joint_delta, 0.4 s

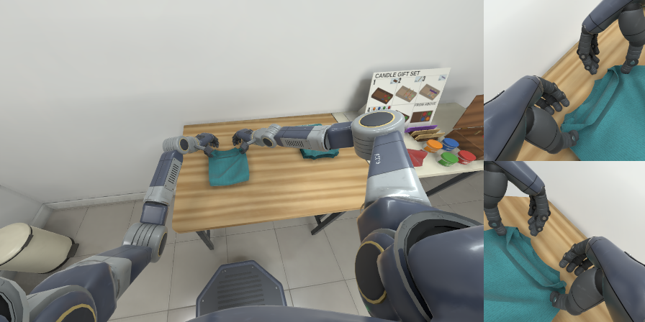R joints 26 82 -121 64 85 -9 24, 651 -72 842, 13 23 -96, 87 44 22, 41, tips 15 19 124, 21 74 125, 4 74 125, -12 75 121, -28 77 109. L joints 5 36 -20 64 33 -52 -17, 649 50 842, 13 -22 -97, -87 44 -22, 40, tips 15 -19 124, 21 -74 125, 4 -74 125, -13 -75 122, -28 -76 109. Torso joints 584. Base. Head -8 52. Camera 109 -11 1438, 61 -8 -79, -14 -99 0

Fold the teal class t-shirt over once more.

R493454571433641471287499t500500500i500501500m500500500r500500500l500500500 L490538506432529534471501t500500500i500499500m500500500r500500500l500500500
